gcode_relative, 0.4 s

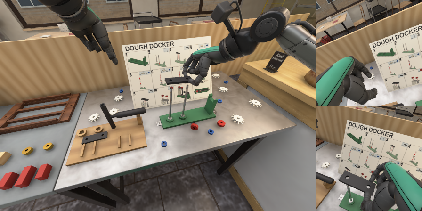R 565 -31 196, -19 43 -89, 93 37 -1, 15, tips 17 26 107, 17 66 108, 6 46 62, -10 42 56, -22 42 51. L 548 203 282, 13 -23 -97, -87 -49 0, 17, tips 15 -25 124, 15 -70 126, 6 -43 74, -10 -40 66, -21 -39 59. Base. Head 8 28. Camera 212 13 411, 71 12 -69, 13 -99 -4

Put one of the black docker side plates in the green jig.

T1 G91 G1 X-3.4 Y-4.4 Z-4.6 A-2.1 B-0.6 C0.3 S0.0
T2 G91 G1 X0.0 Y0.0 Z0.0 A0.0 B0.0 C0.0 S16.8
